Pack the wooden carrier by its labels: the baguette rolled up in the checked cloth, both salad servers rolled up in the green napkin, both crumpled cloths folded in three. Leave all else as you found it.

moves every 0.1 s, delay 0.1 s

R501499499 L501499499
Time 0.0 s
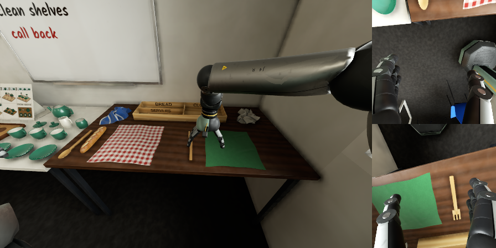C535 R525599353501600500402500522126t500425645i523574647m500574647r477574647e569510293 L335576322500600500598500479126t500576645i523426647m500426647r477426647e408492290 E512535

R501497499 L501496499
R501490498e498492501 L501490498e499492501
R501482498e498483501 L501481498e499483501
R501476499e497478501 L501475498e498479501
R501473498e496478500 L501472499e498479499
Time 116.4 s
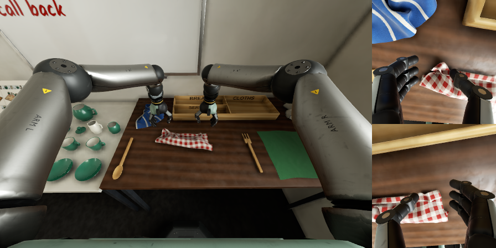C546 R533630383500600504600500493059t500461645i523537647m500537646r477538647e570535318 L466630382500600504600500507059t500539645i523463647m500462647r477462647e429534317 E500546

R502492498501501500500
hold
hold
hold
hold
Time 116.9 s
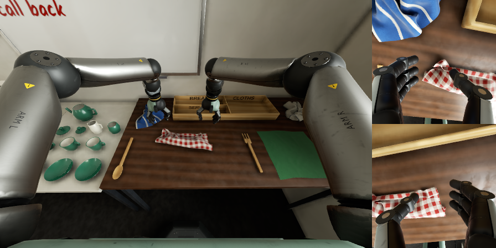C546 R534625382500600506600500491059t500461645i523538647m500537646r477538647e572531317 L464625382500600505600500509059t500539645i523463647m500462647r477462647e427531316 E500546

R502496494499506500500t500496500i500503500m500504500r500503500 L504500494499493500500t500503500i500496500m500497500r500497500
R504495491498513499500t500493500i500507500m500507500r500507500 L508501490498487500500t500507500i500493500m500493500r500493500
R506494490497516499500t500490500i500510500m500510500r500510500 L510502489498485501500t500507500i500492500m500492500r500493500
R506494489497516499500 L510502489498484501500t500506500
R505494489498516499500e500497499 L510502489497483501500i500497500
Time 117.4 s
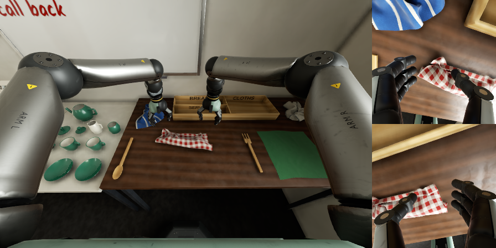C546 R536624380502600503597499476069t500456645i523543647m500543646r477543647e574531317 L467626379499600503597501524069t500544645i523457647m500457647r477457647e428532317 E500546

R505494489498516499500e498494498 L510502489497484501500e514503504
R506494490497516499500e498495499 L510502489498484501500e514499502
R506494489497515499500e498496499 L510501489498484501500
R506494489497516499500e498494498 L510502489497484501500
R505494489497516499500e499496499 L509502489497484501500e511503502
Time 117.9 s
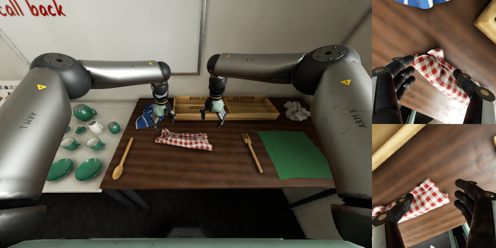C546 R539621375503600498586496449079t500451645i523548647m500548646r477548647e575528316 L472627374497600498585504552074t500547645i523455647m500455647r477455647e432532318 E500546

R504494490498515499500e499496499 L509501489498485501500e511499502
R505494490498515499500e499494498 L509501489498485501500e510501502
R506494489498516499500e499496499 L509502489498484501500e510502502
R505494489497516499500e500497499 L510502489498484501500e511501501
R505494490497516499500e499495498 L510502489498484501500e510502501
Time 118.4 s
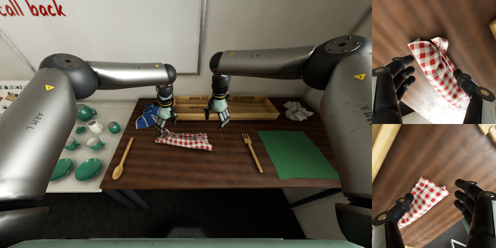C546 R541618369504600493567492426079t500451645i523548647m500548646r477548647e577524314 L477629368496600492566509575074t500547645i523455647m500454647r477455647e436533318 E500546

R506494490497515499500e500496498 L509502490497484501500e509503501
R506494490498515499500e502496498 L509502489497484501500e508502501
R505494489498515499500e502495498 L509502489498484501500e506503501
R505494489497516499500e502497498 L509502489498484501500e504505502
R505494489497516499500 L509502489498485500500e504503501
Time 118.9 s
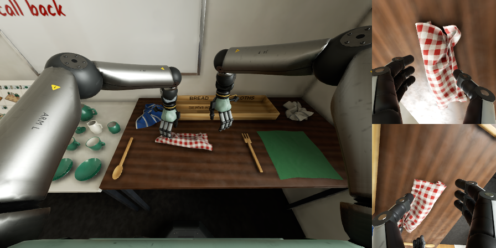C546 R544615364502599487542488410079t500451645i523548647m500548646r477548647e580520312 L483630363497599487540513591074t500547645i523455647m500454647r477455647e438533318 E500546

R505494490498515499500e504498498 L509502489497485500500e505502501
R505495490498514499500e502495497 L508501490498485501500e505503502
R503496493498509499500 L505500493499491501500
hold
hold
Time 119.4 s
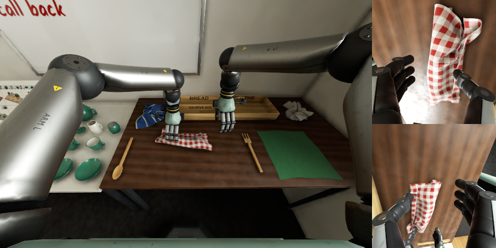C546 R547613360500598483518483403079t500451645i523548647m500548646r477548647e583518310 L487631358500599483516517597075t500547645i523455647m500454647r477455647e439533319 E500546

R500499499500500500500
R500499499
hold
R499499499 L500499499
hold
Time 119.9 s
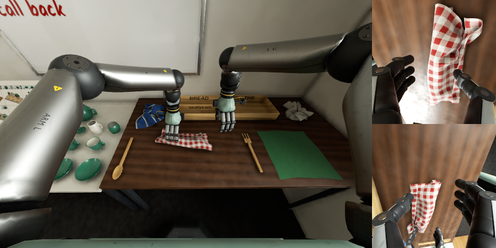C546 R547613360500598482518483403079t500451645i523548647m500548646r477548647e583518310 L487631358500598483516517597075t500547645i523455647m500454647r477455647e439533319 E500546

hold
R499499499 L499500499500499500500
hold
hold
L500504499t500496500i500503500m500503500r500503500
L500509499500500501500t500495500i500505500m500505500r500504500
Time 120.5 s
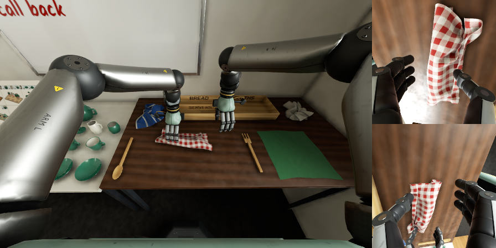C546 R547612360500598482518483403079t500451645i523548647m500548646r477548647e583518310 L487632359500598483515517597074t500547645i523455647m500454647r477455647e439534319 E500546

R500500499 L500512499r500504500
L499511499500501501500t500496500i500502500m500502500r500502500
L499510499t500499500i500501500m500501500
L500510499501500501500t500497500i500502500m500502500r500502500
L500510499t500500499i500501500m500501500r500501500
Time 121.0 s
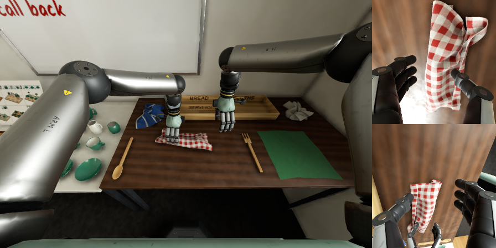C546 R547613360500598482518483403079t500451645i523548647m500548646r477548647e583518310 L487637359498598482516518597066t500542645i523459647m500459647r477458647e441537319 E500546

L499510498t500501500
L499510498500500500500t500501500
L499511498
L500510499
L500509499
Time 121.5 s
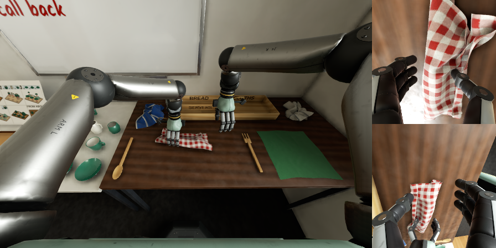C546 R547613360500598482518483403079t500451645i523548647m500548646r477548647e583518310 L487643359498598483515518597065t500542645i523460647m500459647r477459647e442541320 E500546

L499506498
L499503498
hold
hold
L499500499t500498500i500502500m500502500r500502500
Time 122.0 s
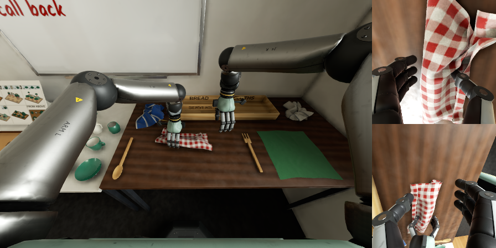C546 R547613360500598482518483403079t500451645i523548647m500548646r477548647e583518310 L487646359498598483515517597065t500542645i523460647m500459647r477459647e443543320 E500546

Lt500495500i500505500m500505500r500505500
hold
Lt500495500i500505500m500505500r500505500
Lt500495500i500505500m500505500r500505500
Lt500495500i500505500m500505500r500505500
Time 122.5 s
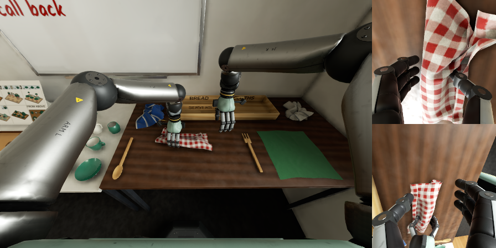C546 R547613360500598482518483403079t500451645i523548647m500548646r477548647e583518310 L487647359498598483515517597056t500538645i523465647m500464647r477464647e443543320 E500546

Lt500495500i500505500m500505500r500505500
Lt500495500i500506500m500505500r500506500
Lt500495500i500506500m500506500r500506500
Lt500495500i500506500m500506500r500506500
Lt500495500i500506500m500506500r500506500
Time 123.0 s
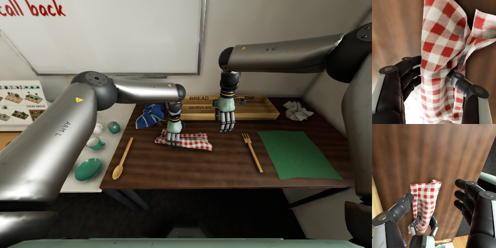C546 R547613360500598482518483403079t500451645i523548647m500548646r477548647e583518310 L487647359498598483515517597041t500531645i523473647m500473647r477473647e443543320 E500546

Lt500495500i500506500m500506500r500506500
Lt500494500i500506500m500506500r500506500
Lt500499499i500507499m500506499r500507499
Li500508499m500507499r500508499
Lt500498499i500508499m500507499
Lt500498499i500507499m500507499r500507499
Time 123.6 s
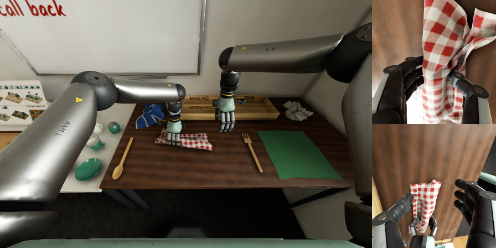C546 R547613360500598482518483403079t500451645i523548647m500548646r477548647e583518310 L487646359498598483515517597039t500534645i523478648m500478647r477477648e443543320 E500546

Lt500499499i500507499r500507499
Li500508499m500507499r500507499
Lt500499499r500507499
Lt500499500i500507499m500506500r500507499
Lt500499500i500508499m500506499r500507499
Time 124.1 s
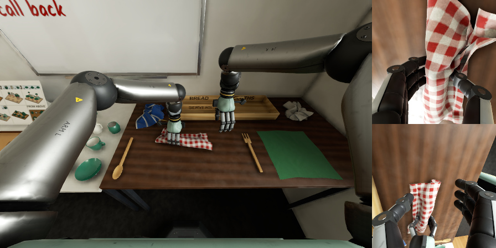C546 R547613360500598482518483403079t500451645i523548647m500548646r477548647e583518310 L487646359498598483515517597039t500539645i523482648m500482647r477481647e443543320 E500546

Lt500499500m500507499r500507499
Lt500499500i500508499m500507499r500507499
Lt500499500i500503499m500507499r500507499
Lt500499500m500507499r500507499
Lt500499500m500507499r500507499
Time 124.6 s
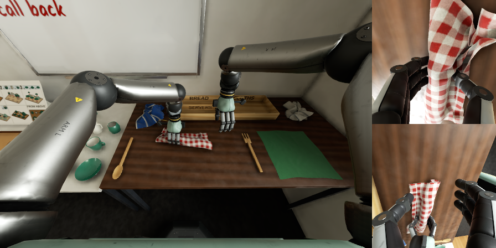C546 R547613360500598482518483403079t500451645i523548647m500548646r477548647e583518310 L487646359498598483515517597038t500543645i523486648m500487647r477485648e443543321 E500546

Lt500499500m500507499r500502499
Lt500495499i500504498m500504498r500504498
Lt500489499i500507498m500506497r500506497
Lt500484498i500509497m500508496r500508497
hold
hold
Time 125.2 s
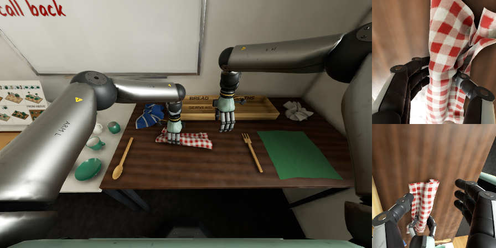C546 R547613360500598482518483403079t500451645i523548647m500548646r477548647e583518310 L487646359498598483515517597038t500544645i523488647m500488647r477487647e443543320 E500546

hold
hold
L499500498r500509497
L499499498
hold
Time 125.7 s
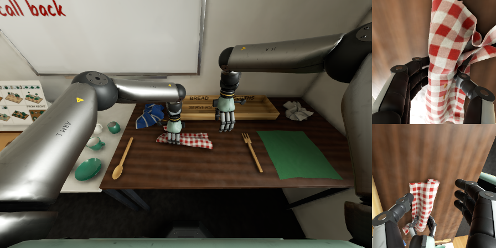C546 R547613360500598482518483403079t500451645i523548647m500548646r477548647e582518310 L487646359497598482515518597039t500544645i523488647m500488647r477487647e443543320 E500546

L500499498500500500500
hold
hold
hold
hold
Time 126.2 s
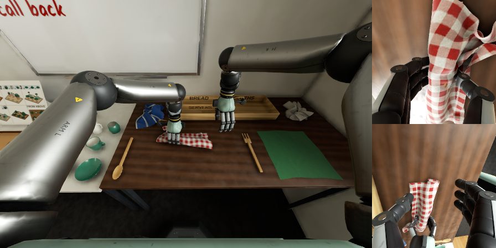C546 R547613360500598482518483403079t500451645i523548647m500548646r477548647e583518310 L487646358498598482515518597039t500544645i523488647m500488647r477487647e443543320 E500546

hold
hold
hold
hold
hold
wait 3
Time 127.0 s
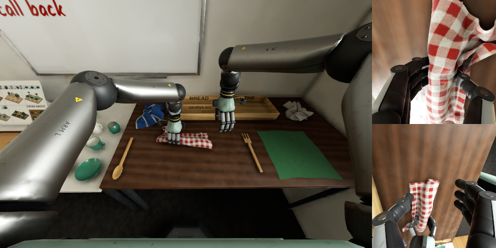C546 R547613360500598482518483403079t500451645i523548647m500548646r477548647e583518310 L487646358498598482515518597039t500544645i523488647m500488647r477487647e443543320 E500546

hold
hold
hold
hold
hold
hold
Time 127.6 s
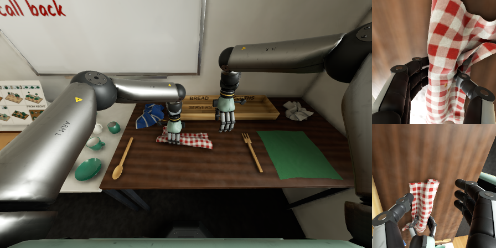C546 R547613360500598482518483403079t500451645i523548647m500548646r477548647e583518310 L487646358498598482515518597039t500544645i523488647m500488647r477487647e443543320 E500546

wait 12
L499498499
L499496499
L500495498
L500494498
L500492498
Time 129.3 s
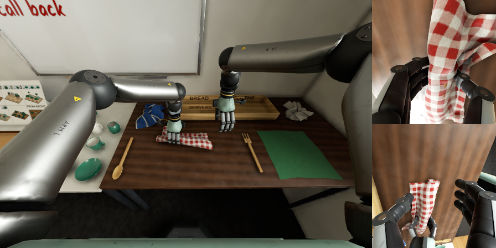C546 R547613360500598482518483403079t500451645i523548647m500548646r477548647e583518310 L487645358497598482515518597039t500545645i523488647m500488647r477487647e442542320 E500546

L500491498
L499490499
L499488499
L500487498
L500487497
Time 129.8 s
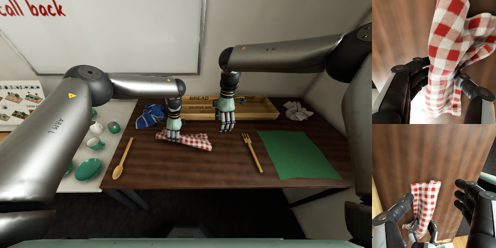C546 R547613360500598482518483403079t500451645i523548647m500548646r477548647e583518310 L487640358497598482515518597039t500544645i523489646m500488647r477487647e442539320 E500546

L499485497504499500500
L499484496507498499500
L499482495509497498500
L500480495509497499500
L500478494509497499500
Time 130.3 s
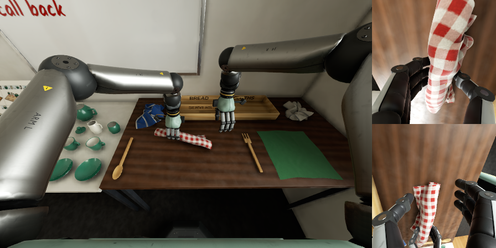C546 R547613360500598482518483403079t500451645i523548647m500548646r477548647e583518310 L487632357499600493512507599039t500545645i523489646m500488647r477487647e434534318 E500546

L500477494509497499500
L500476494508497499500
L500477494508497499500
L499485495
hold
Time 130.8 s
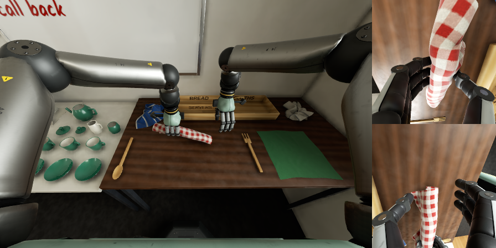C546 R547613360500598482518483403079t500451645i523548647m500548646r477548647e583518310 L487620355501600508507492599037t500543645i523489646m500489647r477489647e425526315 E500546

hold
hold
hold
hold
hold
hold
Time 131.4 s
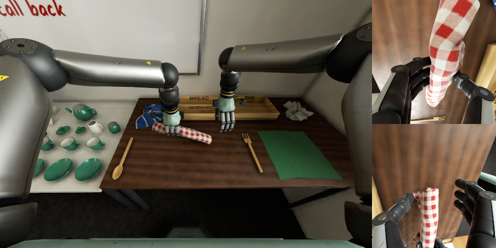C546 R547613360500598482518483403079t500451645i523548647m500548646r477548647e583518310 L487620355500600508507492599037t500543645i523489646m500489647r477489647e425525314 E500546

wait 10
L500499499501500500500
hold
hold
hold
hold
hold
hold
hold
hold
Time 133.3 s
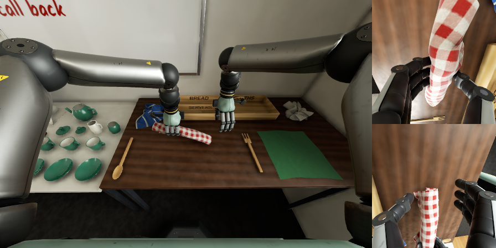C546 R547613360500598482518483403079t500451645i523548647m500548646r477548647e583518310 L487620355500600509507491599036t500543645i523489646m500489647r477490646e425525314 E500546

hold
hold
hold
hold
hold
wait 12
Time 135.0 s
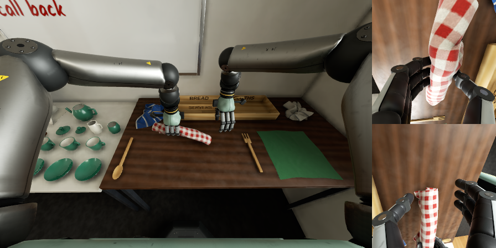C546 R547613360500598482518483403079t500451645i523548647m500548646r477548647e583518310 L487620355500600509507491599036t500543645i523489646m500489647r477490646e425525314 E500546

hold
hold
hold
hold
hold
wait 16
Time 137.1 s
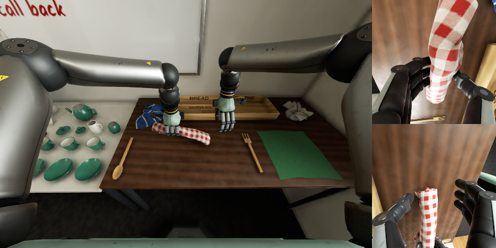C546 R547613360500598482518483403079t500451645i523548647m500548646r477548647e583518310 L487620355500600509507491599036t500543645i523489646m500489647r477491646e425525314 E500546

hold
hold
hold
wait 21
R496496498500501500500t500503500i500497500m500496500r500497500 L500495498505500499500t500483498m500508497
R493492498499502500500i500499500m500498500r500499500 L500491497510500498500i500508497
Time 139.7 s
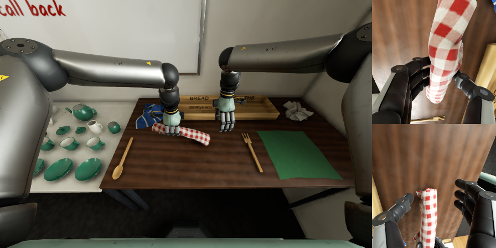C546 R547613360500598482518483403079t500451645i523548647m500548646r477548647e583518310 L487620355500600509507491599036t500543645i523489647m500489647r477491646e425525314 E500546

R491490498499502499500t500508500i500497500m500496500r500496500 L499490496512500497500t500482498
R490490498499502499500t500502500m500498500e485494501 L499491495512500497500
R491491498499502499500t500503500m500497500e485493500 L499492496511500497500
R492491498499502500500t500499500m500499500r500499500e486494500 L499493496511500498500m500509497
R491491498499502500500t500499500i500499500 L500495496512500498500e493496496
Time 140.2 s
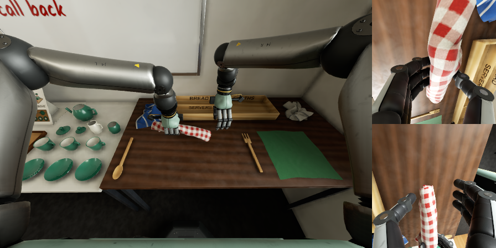C546 R543608360500598481514481403071t500456645i523545647m500544646r477544647e578515310 L487616354505596528506472596036t500543645i523488647m500489647r477491646e418523312 E500546

R492490499499502499500m500501500 L500497496512500497500r500506498e494496496
R492491498499502499500 L500498496512501497500e491500497
R492492498499502500500 L499499495512502496500t500484497i500510497m500510496r500505498
R492491498499502500500 L499500495512502495500t500486497i500510497m500509497r500505498
R492491498499502500500e486496500 L499500495511502495500t500491498i500508499m500507499r500507499
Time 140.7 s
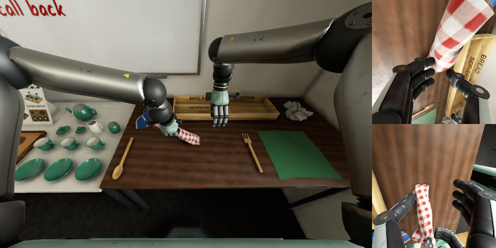C546 R538604360500598479510479403071t500455645i523544647m500544646r477544647e573513310 L487614353510587548505451587015t500529643i523495644m500496644r477496644e413522310 E500546

R491491498499502500500e485494499 L499500495511502496500t500493499i500506500m500506500r500506500
R493493498e487496500 L499500496509502497500t500503503i500495503m500495503r500495503
R497496498500501499500 L500500497505501498500t500501503i500495503m500494503r500495503
Lt500501503
Lt500498501
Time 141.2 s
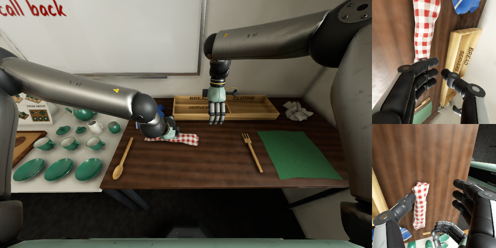C546 R534600360500597477507477403071t500455645i523544647m500544646r477544647e568510309 L487615351518577562504437577007t500524644i523498645m500499645r477498645e408525309 E500546

Lt500496500
Lt500495500
hold
Lt500496500
Lt500496500
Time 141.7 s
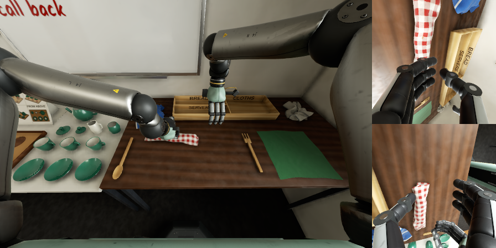C546 R534600360501597477507477403071t500455645i523544647m500544646r477544647e568510309 L487615351518577562504437577005t500519645i523496647m500496646r477496646e408525309 E500546

Rt500499500 Lt500494500i500497500m500497500r500497500
R499500498501501500500t500498500i500501500m500502500r500501500 L495496497498498500500t500499500i500489500m500489500r500489500
R498501498502502500500 L486492495495496501500t500504500i500486500m500486500r500486500
R496501497503502500500m500501500 L481489494493495501500t500508500i500485500m500485500r500485500
R495501497503502500500r500501500 L479489494492494501500t500511500i500486500m500486500r500486500
R495501498503502500500 L479489495492494501500t500512500i500487500m500488500r500487500
